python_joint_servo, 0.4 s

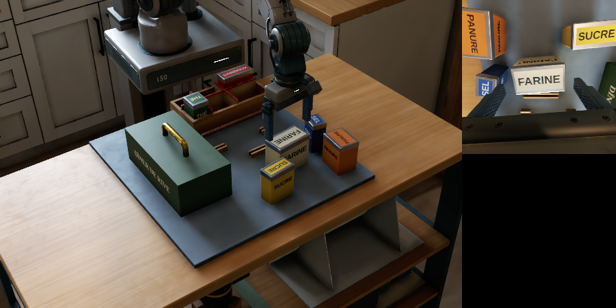R joints -18 47 -25 75 21 63 -19, 676 37 132, 0 0 -100, 16 -99 0, 110. Torso joints 547. Base. Camera 1726 -684 1015, -70 38 -60, 49 87 -3
arm.servo_j([-0.318, 0.814, -0.444, 1.309, 0.359, 1.095, -0.332])
arm.gripper.move(0.110)
torso.move(0.547)
base.move(0.000, 0.000, 0.000)

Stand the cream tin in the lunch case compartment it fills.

arm.servo_j([-0.315, 0.832, -0.435, 1.327, 0.365, 1.057, -0.336])
